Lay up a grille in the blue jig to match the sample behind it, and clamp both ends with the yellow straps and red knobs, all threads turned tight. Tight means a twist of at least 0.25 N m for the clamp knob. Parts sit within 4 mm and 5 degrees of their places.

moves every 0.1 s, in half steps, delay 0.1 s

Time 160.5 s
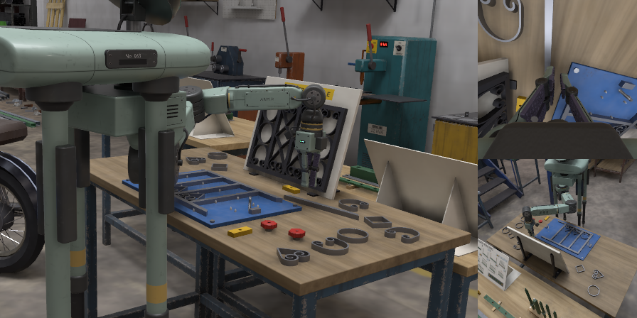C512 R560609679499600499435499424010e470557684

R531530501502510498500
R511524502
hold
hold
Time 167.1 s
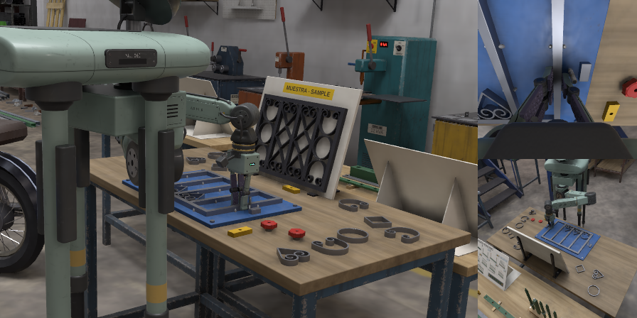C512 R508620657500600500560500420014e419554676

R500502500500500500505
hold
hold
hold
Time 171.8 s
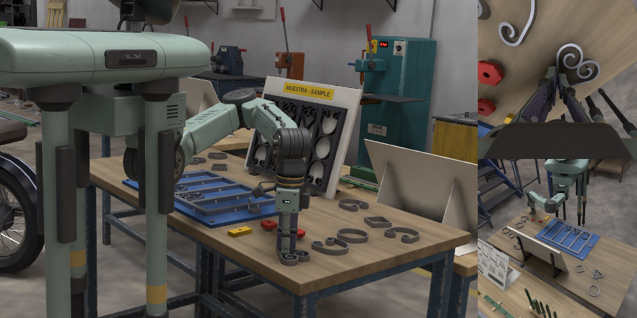C512 R534623583500600500480500402003e505556669

hold
hold
R500482500
R500462502e490478500
R501444512500492500500
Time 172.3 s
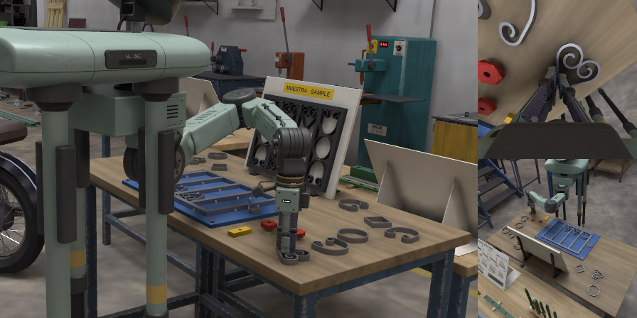C512 R534621583500600500480500402003e504553669

R500434527500482500500
R498442556502474502500
R494456583502470502500
R490476605502466502500
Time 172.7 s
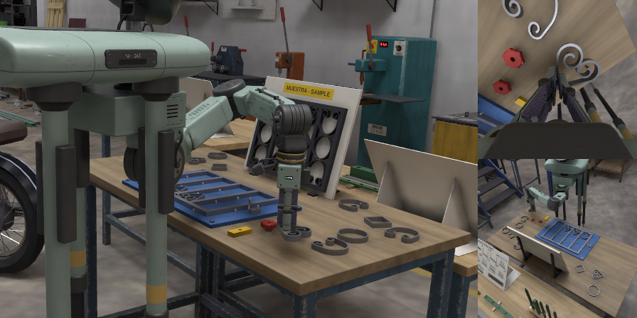C512 R534608592500600501495501400003e492549674

R489492615502464502500e391508543
R485500618502462502500e387510535
R481500619504460501500e389510527
R477500616504458501500e395510517
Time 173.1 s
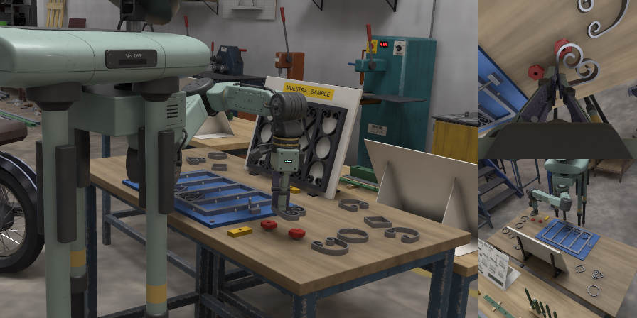C512 R531606617499600501523501403003e467552683

R472500615504458501500e399510508
R470500615504458501500e402508501
R467500618506456501500e405508497
R462500617506456501500e412506491
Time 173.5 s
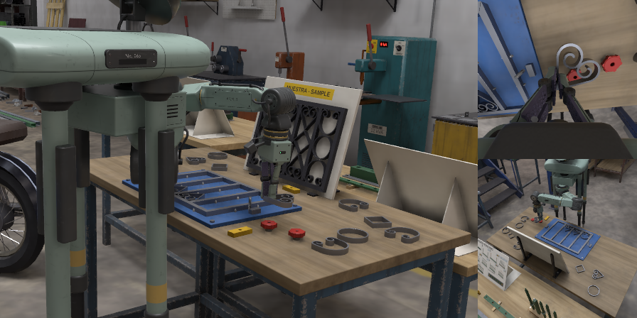C512 R525606642497600503552504415003e446555684

R458500614506456501500e415502486
R455500612504458499500e422504482
R453500611504458499500
R449500610506460501500
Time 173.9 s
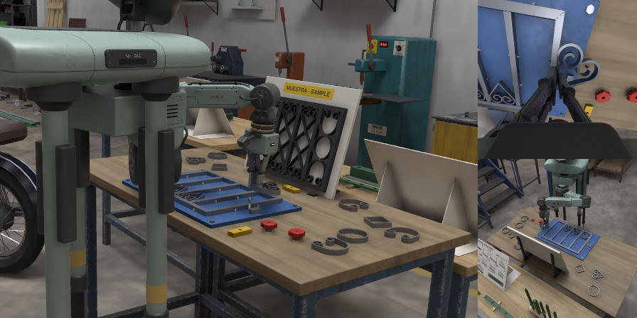C512 R516606667496600505576506436003e428556680

R444502609506462501500
R443508603506464499500e448504479
R446516596506466499500e455506481
R458526571504474499500e469512489
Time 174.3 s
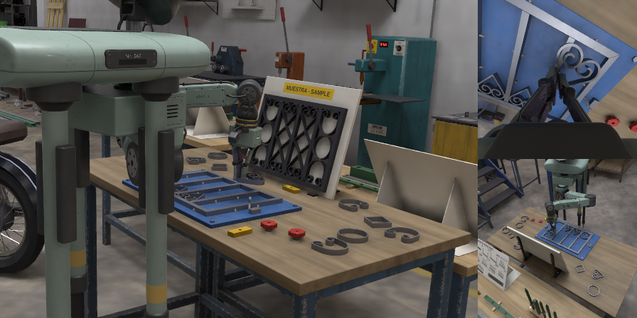C512 R504607690495600506591507460003e417558676

R473534545504482499500
R486530521504490501500
R497522507
R502512500
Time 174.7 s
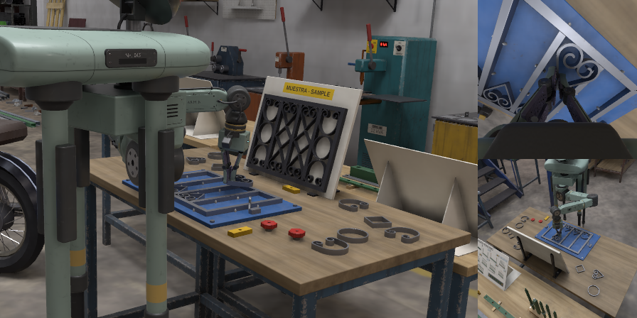C512 R499614698494600508596508472003e414561676

hold
hold
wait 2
R498500500500498498500
R498502500
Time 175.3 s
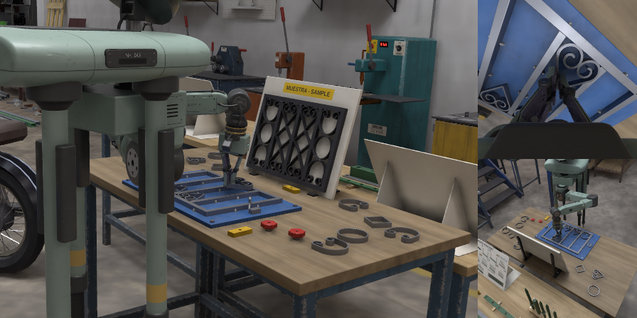C512 R499615698494599508595508471003e414561676

R498506500500500498500
R500508500
R500508500
R502506498
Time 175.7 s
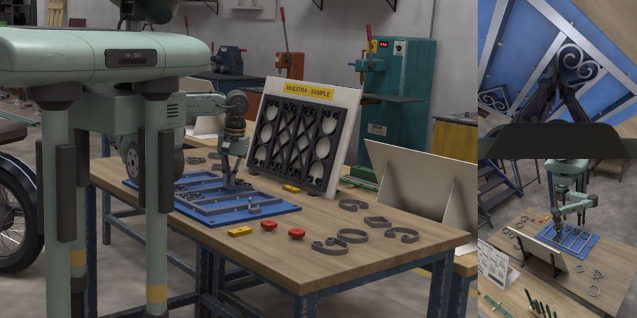C512 R499616698495600508596507472003e413563676

R503508497500500498500
R502510498497500497500
R498510500495500495500
R498510502492500493500
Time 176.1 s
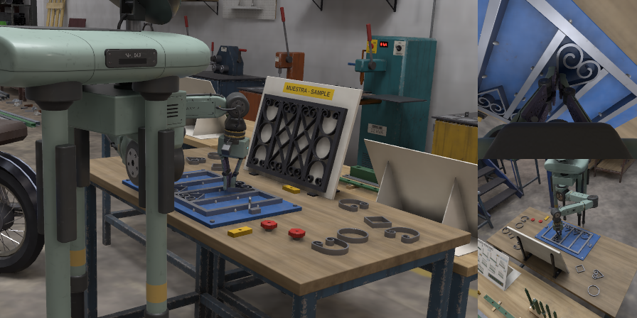C512 R499618698496600506596505472003e413565676

R498508502492500493500
R498508502492500493500
R498508500
hold
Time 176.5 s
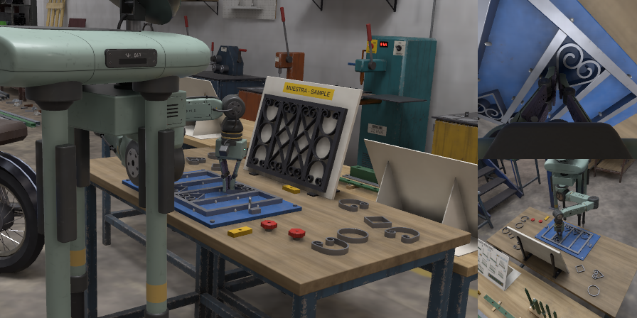C512 R499620698501600500596499472003e411568675

R500500500500500500500
hold
hold
R500502500500500500510
R500502500500500500504
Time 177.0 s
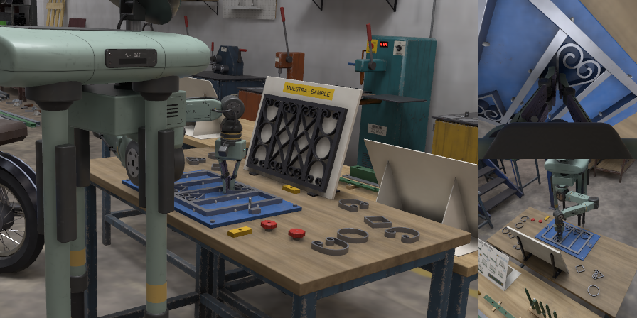C512 R499620698501600500596499472003e411568675

hold
hold
hold
hold
hold
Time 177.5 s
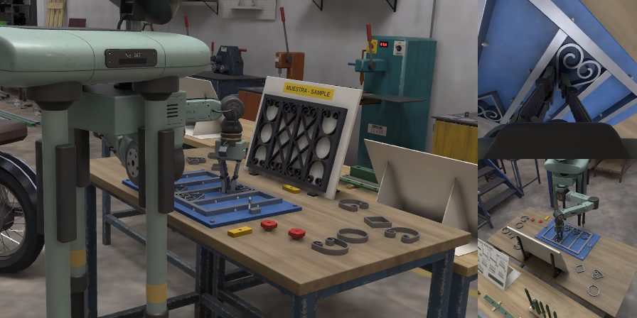C512 R499621698501600500596499472010e411568675

R500482500
R502462500e502478498
R513448495500496500500e513466501
R532446487500494500500e528462508
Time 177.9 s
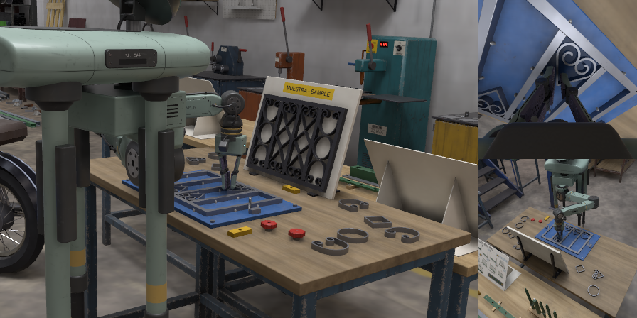C512 R500614698501600500596499473010e412564675

R563456472500492500500
R593472457500488500500
R611486449500486500500e597474532
R617496445500486500500e607476528
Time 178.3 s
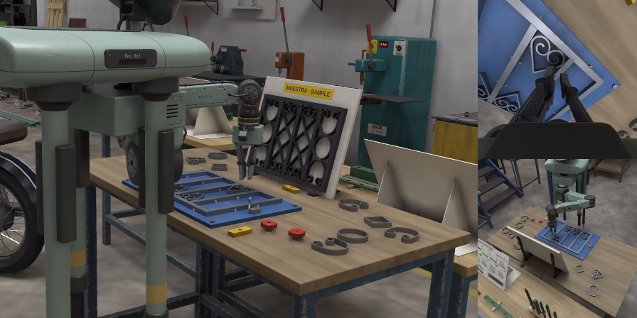C512 R518607690501600500598499481010e428558681

R615500448500484500500e610482523
R617500447500484498500e614486516
R615500448500484498500e614488507
R617500445500484498500e616488499
